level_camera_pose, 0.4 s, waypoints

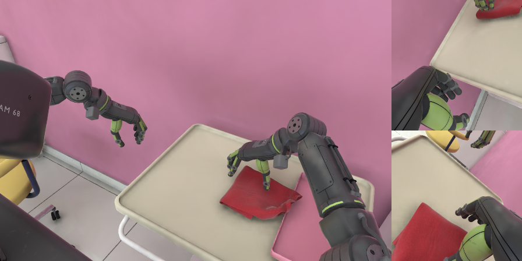R 150 547 537, 0 100 1, -85 0 53, 89, tips 15 -6 124, 21 97 127, 4 99 125, -13 100 122, -27 96 106. L -193 518 660, 0 100 0, -92 0 -39, 34, tips 15 -22 125, 21 -71 125, 4 -71 125, -12 -72 122, -28 -74 109. Base. Camera 1381, 1 58 81, 100 -1 0
R538637384500600501415500553089t500500500i500500500m500500500r500500500l500500500 L452630415500600500408500461034t500500500i500500500m500500500r500500500l500500500 B500500500

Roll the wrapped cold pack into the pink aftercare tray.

R537641384499600501415499553081t500505500i500502499m500495500r500495500l499495502 Lt500500499i500501500l500501500 B500499500
